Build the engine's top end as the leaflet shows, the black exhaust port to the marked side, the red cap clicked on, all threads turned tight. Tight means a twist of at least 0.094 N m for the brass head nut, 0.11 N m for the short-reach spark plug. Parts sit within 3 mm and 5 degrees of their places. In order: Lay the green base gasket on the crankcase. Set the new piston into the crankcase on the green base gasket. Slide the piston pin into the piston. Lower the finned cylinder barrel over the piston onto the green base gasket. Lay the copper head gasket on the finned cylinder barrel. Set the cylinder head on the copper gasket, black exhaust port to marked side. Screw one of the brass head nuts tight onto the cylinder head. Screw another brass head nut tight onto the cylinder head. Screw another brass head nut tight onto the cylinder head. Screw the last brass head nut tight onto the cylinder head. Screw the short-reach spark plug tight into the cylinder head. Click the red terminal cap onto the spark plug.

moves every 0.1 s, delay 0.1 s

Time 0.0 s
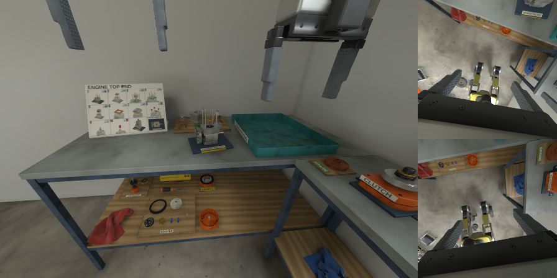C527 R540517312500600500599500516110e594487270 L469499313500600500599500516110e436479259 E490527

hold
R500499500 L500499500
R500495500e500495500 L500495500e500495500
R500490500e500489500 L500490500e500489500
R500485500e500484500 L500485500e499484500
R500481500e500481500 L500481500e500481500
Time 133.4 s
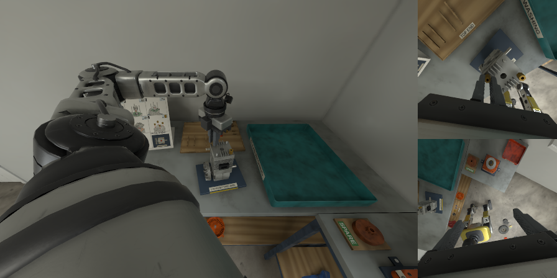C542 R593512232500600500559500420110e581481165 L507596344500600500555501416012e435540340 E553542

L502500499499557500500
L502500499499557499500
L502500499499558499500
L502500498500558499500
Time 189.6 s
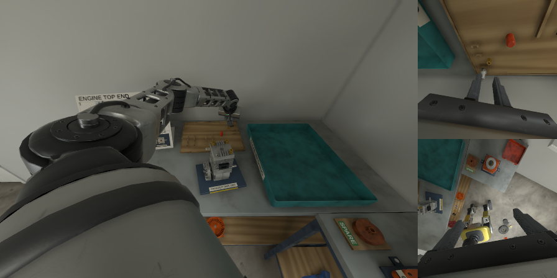C542 R593511232500600500559500420110e581481165 L534623422514584552404498529025e474551348 E553542

L502520509
L501511503
hold
hold
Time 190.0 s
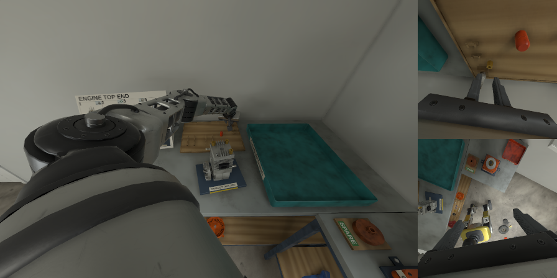C542 R593511232500600500559500420110e581481165 L535630426516582556404500527025e482558345 E553542

hold
hold
L501509500
L501518500
L501519500
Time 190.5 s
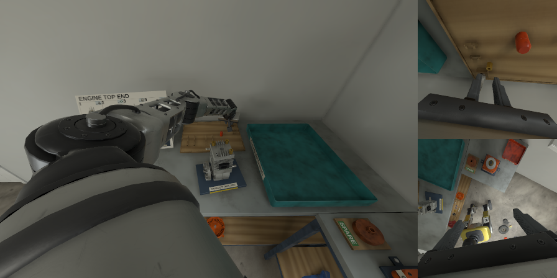C542 R593511232500600500559500420110e581481165 L535633426516582556404500527025e483559345 E553542

L500513500
L500507500
hold
hold
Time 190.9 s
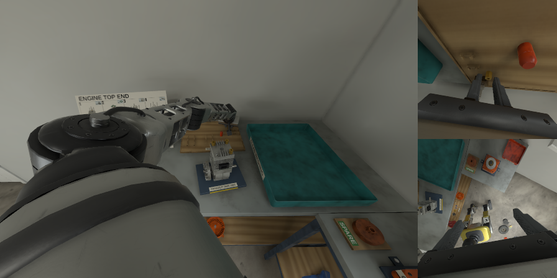C542 R593511232500600500559500420110e581481165 L535638426516581556404500527025e487563342 E553542

L499500500500500500482
hold
L500500500
hold
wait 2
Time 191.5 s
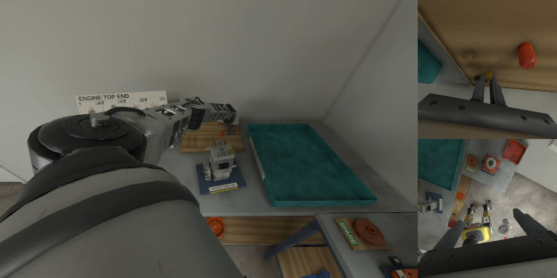C542 R593512232500600500559500420110e581481165 L535638426516581556404500527012e487563342 E553542

L499489499498497499500
L499477498496492498500
L497465492490481496500e491475509
L495459484485470493500e492471509
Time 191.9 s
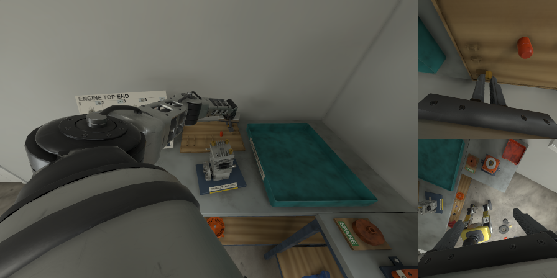C542 R593512232500600500559500420110e581481165 L535629424511585551401505512012e484557345 E553542

L492458475484466494500
L490461467485466496500
L489465461487467498500
L488470457489468499500
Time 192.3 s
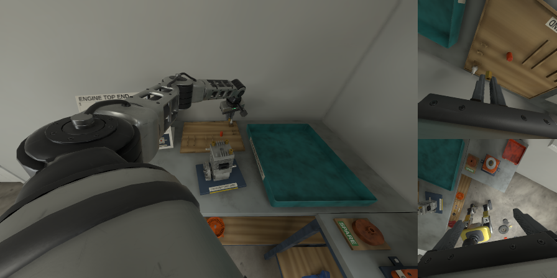C542 R593512232500600500559500420110e581481165 L531613413497593536406510467012e479549348 E553542

L488474454491470500500
L487477452492472502500
L487480451493472503500e486488501
L487481450494472504500e487491500
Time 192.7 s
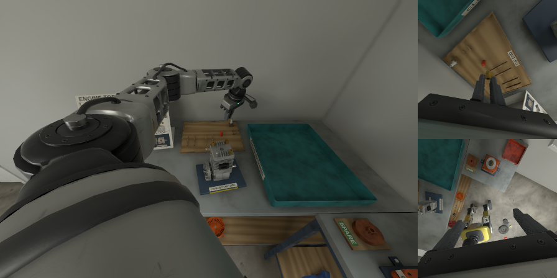C542 R593512232500600500559500420110e581481165 L525601391482597518434502425012e470541349 E553542

L487481450494471505500e491496500
L487482450495470506500e493496500
L487482450496471508500
L487481449497473509500
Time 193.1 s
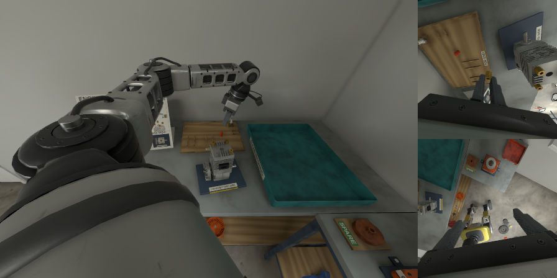C542 R594512232500600500559500420110e581481165 L519594372471596504467494406012e466540349 E553542

L488481449498475509500e494491500
Re501499499 L488483449499475509500e496483500
L487487448500473512500e499481499
L486491449501470514500e501481499
